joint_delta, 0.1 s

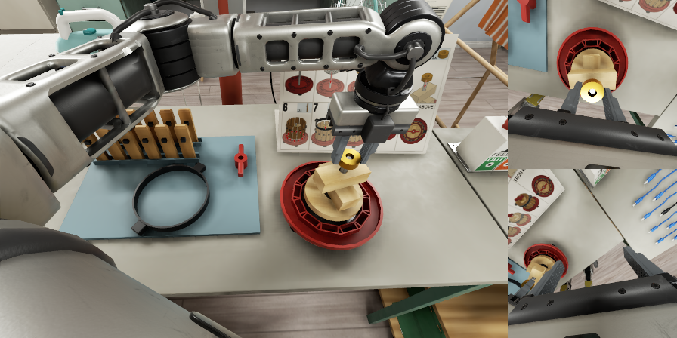R joints 108 35 -104 62 -76 94 -155, 562 -273 301, 0 0 -100, 0 -100 0, 110. L joints 81 13 -81 87 -99 96 99, 448 4 192, 0 0 -100, 46 -89 0, 39. Torso joints 460. Base. Head 26 52. Camera 108 33 526, 56 27 -78, 43 -90 0

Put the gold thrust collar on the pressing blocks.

L483501488497485482497490 B500500500
